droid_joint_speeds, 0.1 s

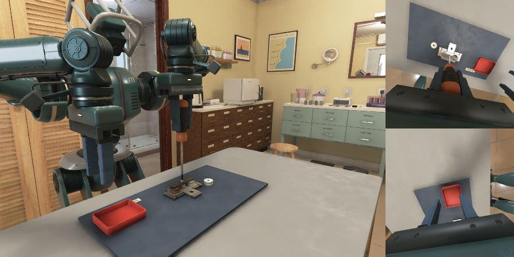R joints 107 46 -100 85 -79 93 -51, 516 -264 123, 0 0 -100, -100 -1 0, 45. L joints 109 -3 -93 55 -72 97 -117, 513 -54 181, 1 0 -100, 7 -100 0, 29. Torso joints 331. Base. Camera 905 -434 279, -67 72 -19, 73 68 0

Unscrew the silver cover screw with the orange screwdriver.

[-0.01, -0.01, 0.00, -0.03, 0.00, -0.01, -0.02, 0.59, -0.05, 0.01, -0.02, 0.02, -0.03, -0.07, -0.07, 1.00, 0.001, 0.000, 0.000, 0.00]
